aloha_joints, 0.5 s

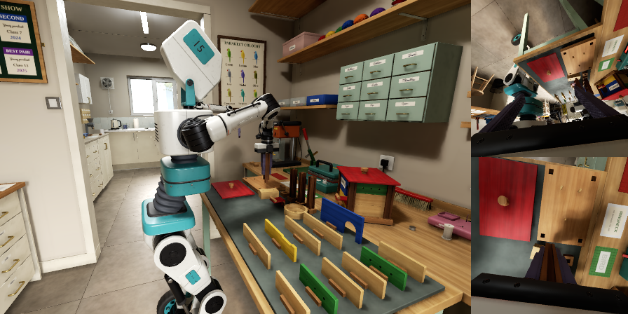R joints 110 -5 -121 67 -57 70 -25, 501 40 919, 1 0 -100, 100 -9 1, 26. L joints 126 52 -146 45 162 -115 -121, 434 416 1094, -25 -68 -68, 94 -34 0, 128. Torso joints 346. Base. Camera -127 -932 1240, 40 89 -20, 91 -41 0
[2.195, 0.916, -2.553, 0.785, 2.829, -2.014, -2.105, 1.00, 1.927, -0.083, -2.118, 1.169, -0.993, 1.228, -0.436, 0.20, 0.346, 0.000, 0.000, 0.000]

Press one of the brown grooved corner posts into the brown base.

[2.196, 0.917, -2.554, 0.787, 2.828, -2.012, -2.105, 1.00, 1.906, -0.139, -2.148, 1.217, -0.995, 1.150, -0.364, 0.00, 0.347, 0.000, 0.000, 0.000]
